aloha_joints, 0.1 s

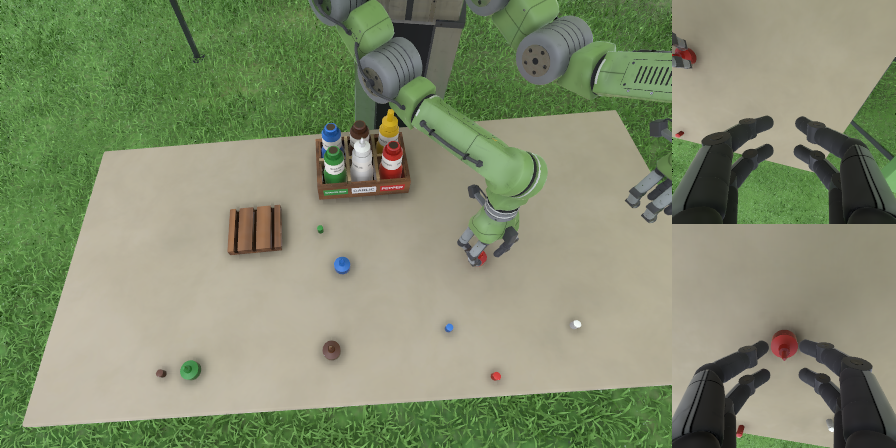R joints -51 34 7 51 146 102 75, 451 238 813, 11 7 -99, -55 83 0, 33, tips 18 -24 147, 18 25 147, -18 25 146, -18 -25 146. L joints 44 -16 74 62 121 149 17, 394 492 979, 10 6 -99, -52 85 0, 23, tips 19 20 147, 18 -20 147, -18 -20 147, -18 20 146. Torso joints 745. Base. Camera 839 17 1595, -45 -13 -88, -18 98 -5
[0.769, -0.277, 1.286, 1.080, 2.112, 2.593, 0.305, 0.19, 0.019, 0.020, 0.147, 0.018, -0.020, 0.147, -0.018, -0.020, 0.147, -0.018, 0.020, 0.146, -0.885, 0.590, 0.126, 0.891, 2.546, 1.780, 1.317, 0.26, 0.018, -0.024, 0.147, 0.018, 0.025, 0.147, -0.018, 0.025, 0.146, -0.018, -0.025, 0.146, 0.745, 0.000, 0.000, 0.000]

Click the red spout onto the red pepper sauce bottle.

[0.769, -0.277, 1.286, 1.080, 2.112, 2.593, 0.305, 0.19, 0.019, 0.020, 0.147, 0.018, -0.021, 0.147, -0.018, -0.019, 0.147, -0.018, 0.020, 0.146, -0.885, 0.600, 0.089, 0.864, 2.583, 1.699, 1.355, 0.27, 0.018, -0.025, 0.146, 0.018, 0.025, 0.146, -0.018, 0.025, 0.146, -0.018, -0.025, 0.147, 0.745, 0.000, 0.000, 0.000]
